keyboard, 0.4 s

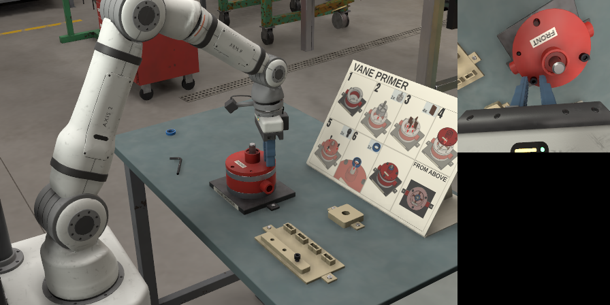R 68 679 1313, 0 100 -1, -14 1 99, 19. Camera 1632, -2 45 89, 100 4 0

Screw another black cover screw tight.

> q8
